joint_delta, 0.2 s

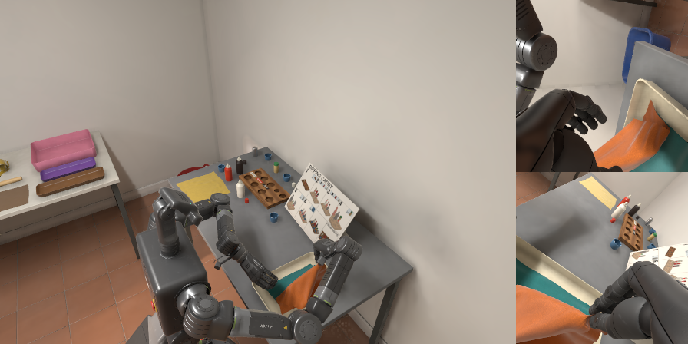R joints 73 28 -41 70 94 -94 -55, 551 -143 196, 0 10 -100, -1 100 10, 0, tips 15 40 126, 22 50 126, 4 50 126, -13 47 121, -28 49 110. L joints 73 23 -84 136 29 -68 0, 343 -80 148, 69 -13 -71, 16 99 -2, 57, tips 15 -11 124, 21 -83 125, 4 -83 125, -13 -83 122, -28 -86 109. Torso joints 268. Base. Camera -76 -811 1281, 38 72 -58, 87 -49 -2

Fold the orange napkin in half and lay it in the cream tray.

R508500503510505493517500t502519493i498489496m500495498r500500500l500501500 L494516488531455490494503t500501500i500500500m500498500r501499500l501499500 B500500500
